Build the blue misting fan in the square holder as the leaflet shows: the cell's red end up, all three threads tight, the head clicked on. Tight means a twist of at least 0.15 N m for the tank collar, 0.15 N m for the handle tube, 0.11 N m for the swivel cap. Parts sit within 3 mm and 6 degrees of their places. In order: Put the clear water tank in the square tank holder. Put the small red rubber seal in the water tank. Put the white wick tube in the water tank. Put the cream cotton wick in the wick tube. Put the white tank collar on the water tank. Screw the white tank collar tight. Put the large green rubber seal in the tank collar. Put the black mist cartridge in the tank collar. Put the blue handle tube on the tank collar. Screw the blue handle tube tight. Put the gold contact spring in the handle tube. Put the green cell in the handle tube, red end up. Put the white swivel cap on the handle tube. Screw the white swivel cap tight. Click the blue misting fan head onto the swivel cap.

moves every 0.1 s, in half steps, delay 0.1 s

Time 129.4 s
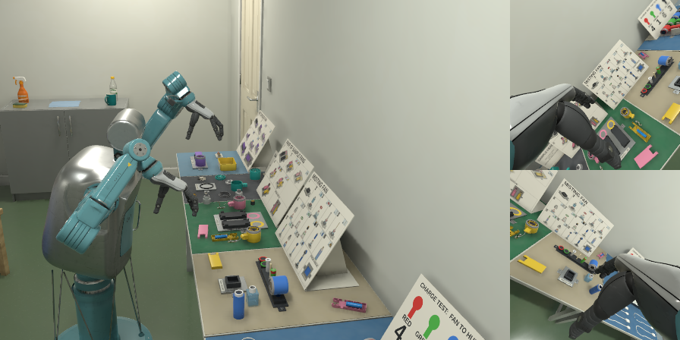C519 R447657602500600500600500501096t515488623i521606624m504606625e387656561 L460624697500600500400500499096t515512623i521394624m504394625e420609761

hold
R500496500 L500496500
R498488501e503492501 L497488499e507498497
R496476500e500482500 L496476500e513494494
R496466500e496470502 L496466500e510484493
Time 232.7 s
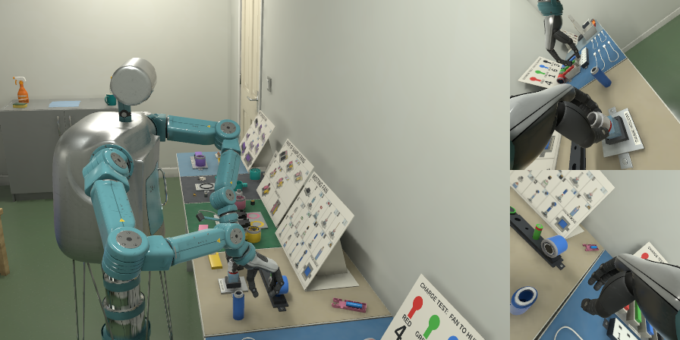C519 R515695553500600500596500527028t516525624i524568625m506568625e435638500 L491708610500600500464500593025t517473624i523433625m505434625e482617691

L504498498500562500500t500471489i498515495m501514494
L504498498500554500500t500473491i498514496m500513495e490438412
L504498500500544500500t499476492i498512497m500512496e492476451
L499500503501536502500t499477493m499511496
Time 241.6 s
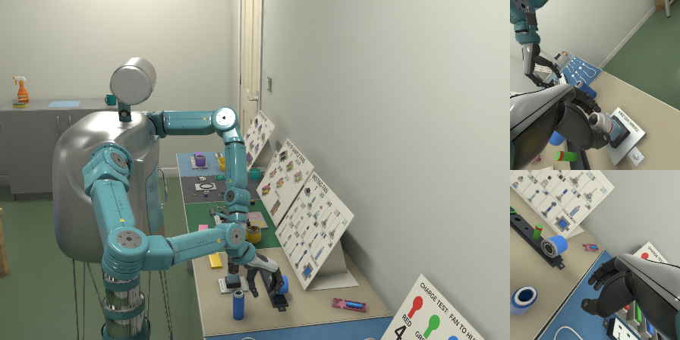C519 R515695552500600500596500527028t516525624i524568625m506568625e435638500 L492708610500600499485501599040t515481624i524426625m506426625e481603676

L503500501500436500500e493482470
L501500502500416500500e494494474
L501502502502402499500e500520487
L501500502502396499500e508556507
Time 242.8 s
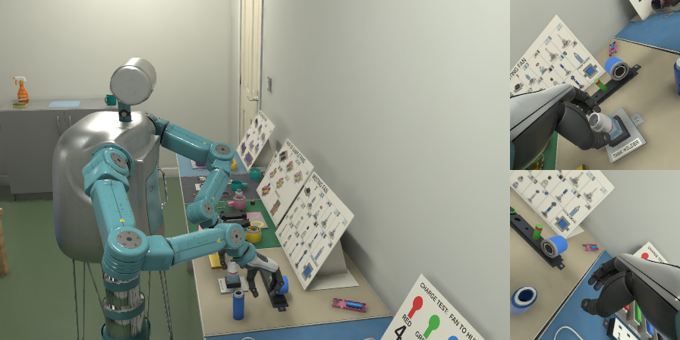C519 R515695552500600500596500527028t516525624i524568625m506568625e435638500 L492708610499600500405500470040t515481624i524426625m506426625e476637672

L500502500499500498500
hold
L500500500
Lt500495500i500504500m500504500
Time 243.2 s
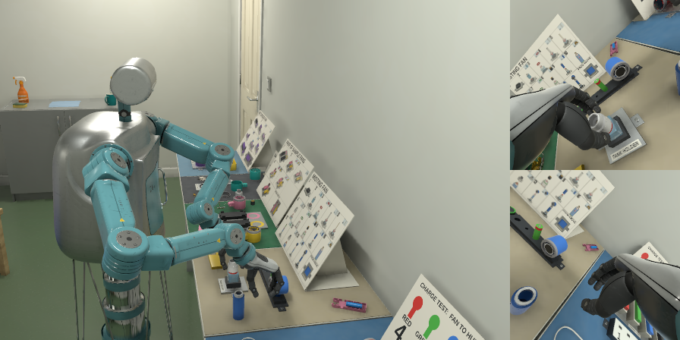C519 R515695552500600500596500527028t516525624i524568625m506568625e435638500 L492708610500600500405500470040t515481624i524426625m506426625e476638672

Li500510500m500505500e497510504
L502500499500504500500t500495500i500505500m500505500
L502502499500508500500t500495500i500505500m500505500e499512512
L500500500500520500500t500501500i500500499m500505500e499514521
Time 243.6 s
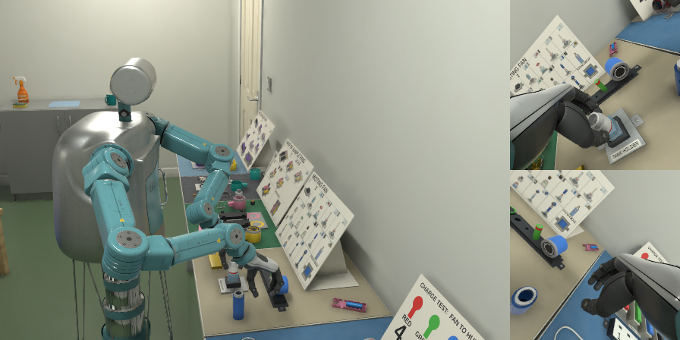C519 R515695552500600500596500527028t516525624i524568625m506568625e435638500 L492708610500600500404500473030t515477625i524432626m506431625e476639673

L500500500500536500500t501495499i500503499m500502499e500516538
L500500500500558500500t502478494i499511497m500508496
L500502500500584500500t504462485i498518494m499514493
L503500501500602500500t504458481i497521493m499518492e519454573
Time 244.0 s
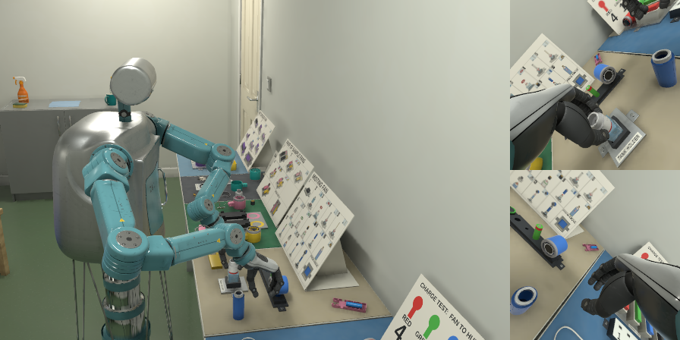C519 R515695552500600500596500527028t516525624i524568625m506568625e435638500 L492708610500600500401500513026t516474624i524434625m506434624e477639683

L501500502500608500500i496521492
L500500500498608501500i496523492m499519492e515434555
L500502500498610501500e515414524
L500502500499604503500t503463484i497521493m500518493
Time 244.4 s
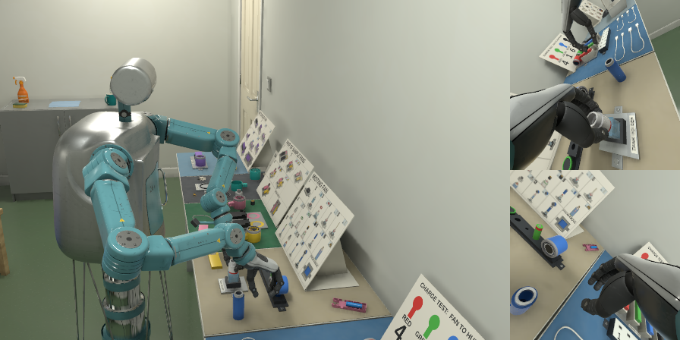C519 R515695553500600500596500527028t516525624i524568625m506568625e435638500 L491709610501600500439500580024t516473624i525434625m505434624e481625693

L500502500501588502500t502467487i497518494m501515494
L502500499498576501500t502471489i497516495m501513495
L506498499497566499500t501476492i498513496m500510496e491414396
L504498500500550500500t501478493e490456432
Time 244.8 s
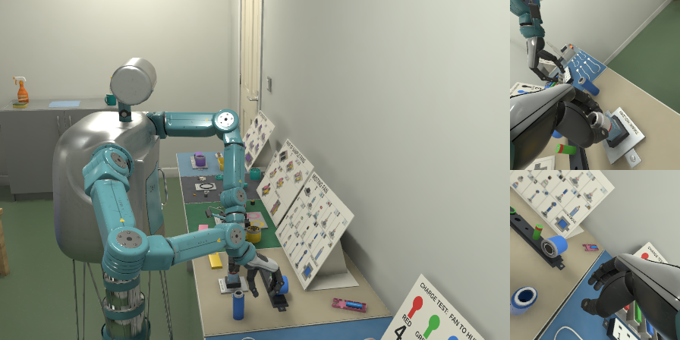C519 R515695552500600500596500527028t516525624i524568625m506568625e435638500 L492708609501600498493502600025t515474624i524434625m506434625e481606679

L499500503503536501500t501480494i498512497m500509497
L501502502503530501500t501481494i498511497e499506487
L503502501501530502500t501478494i498512497
L501500502500530500500t501475492i497514496m499511496
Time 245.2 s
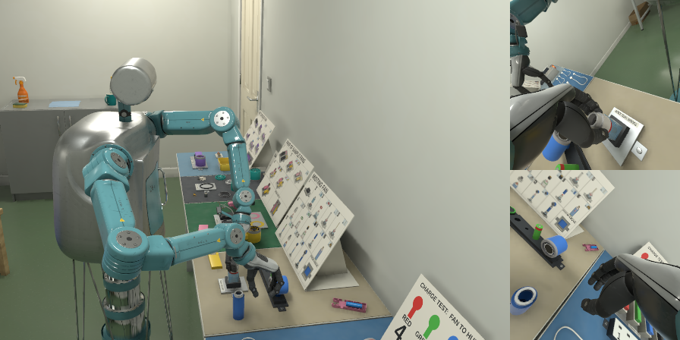C519 R515695552500600500596500527028t516525624i524568625m506568625e435638500 L492709610500600499518501598026t515474624i525434625m507433625e481606674

L501500502500532500500t502470489i497517495m499514495e500514491
L499500498500540500500e501524493
L499500498500568500500e500546487
L499500498501594497500i497516495m500513495e496568473
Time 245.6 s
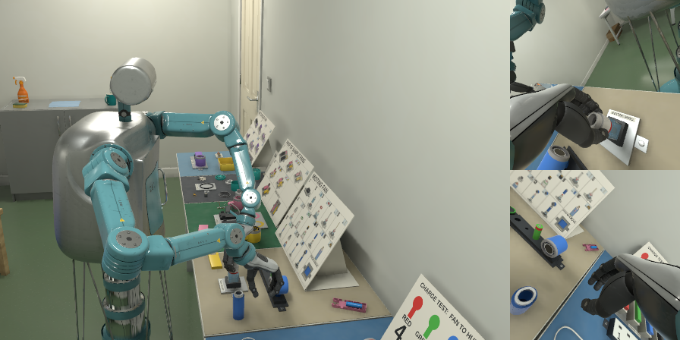C519 R515695553500600500596500527028t516525624i524568625m506568625e435638500 L491708610499600499550502587025t515474624i524434626m506434625e481611673

L501502502501606497500t502472490m500512495e488586455
L501502502502596499500t502474491i498515495m500511495e477584447
L502502504503556501500t501476493i498514496m500510496
Lt501478493i498513496
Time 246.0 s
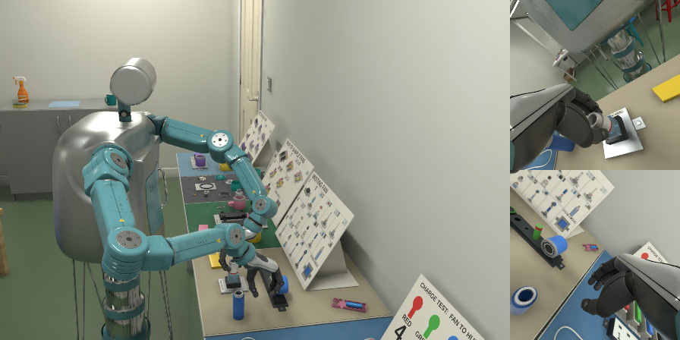C519 R515695552500600500596500527028t516525624i524568625m506568625e435638500 L491709610499600500591501541025t515474624i524434625m506434625e477626664

hold
L500500500t501479493i498512496m499509496
Lt501478493i498513496
Lt501479494i498512497m500509497
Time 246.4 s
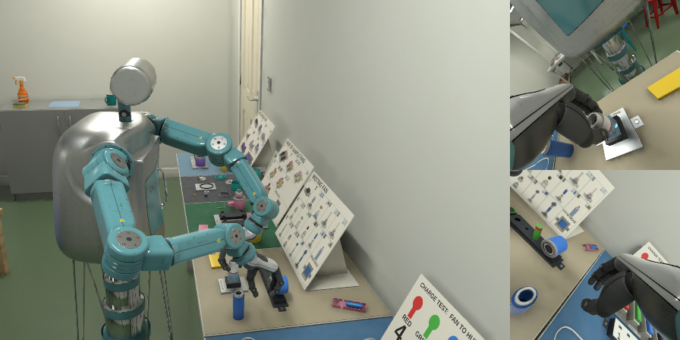C519 R515695552500600500596500527028t516525624i524568625m506568625e435638500 L491709610499600500591501540025t515474624i524434625m506434624e477626663

Lt501490498i499505499m500504499
Lt501500500i500499500m501500500
L502500499499496498500t500501500i500499500m500499500e503504512
L502500499499488498500t500501500i500498500m500498500e506504522
L500500500500474500500t500502500i500498500m500498500
